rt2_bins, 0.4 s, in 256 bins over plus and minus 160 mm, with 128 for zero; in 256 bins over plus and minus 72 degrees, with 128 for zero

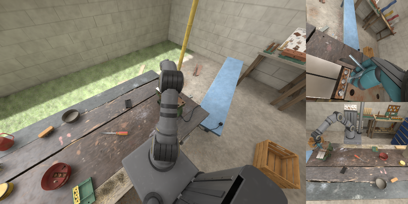R 372 -358 986, 1 29 -96, -55 -80 -25, 3, tips 13 32 104, 21 46 105, 6 47 105. Base. Head -38 52. Camera -1 111 1561, 49 -39 -78, -62 -78 0

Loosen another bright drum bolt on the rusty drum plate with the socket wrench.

0 128 128 127 128 128 128 255 129 128 128 128 128 128 128 128 128 128 128 128 128 128
